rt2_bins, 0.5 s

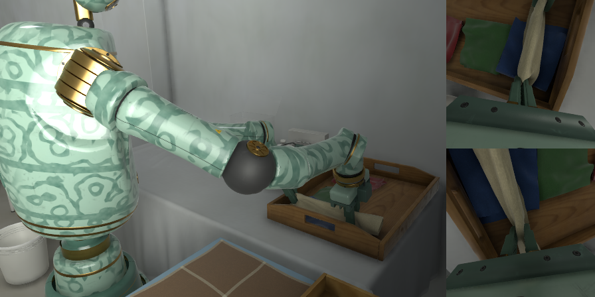R 633 -299 40, 26 14 -95, 86 41 30, 15. L 559 -150 45, 42 -21 -88, -84 -46 -29, 3. Base. Camera 68 -929 495, 33 89 -31, 93 -36 -5

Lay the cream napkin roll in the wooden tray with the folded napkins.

0 125 127 121 125 132 127 223 124 127 122 126 134 126 244 128 128 128
